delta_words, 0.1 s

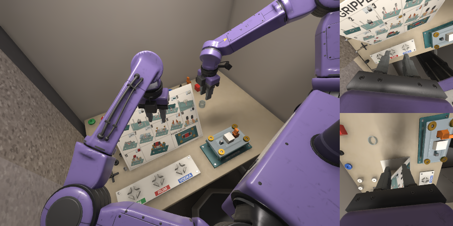R 136 518 541, 0 100 -1, 47 -1 -88, 32. L -75 434 345, 0 100 0, 99 0 -11, 37. Base. Camera 747, -5 77 64, 100 7 0

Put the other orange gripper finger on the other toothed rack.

R left 8 down 19 away 65 tipaway 1 ccw 19 L near 1 B500500500
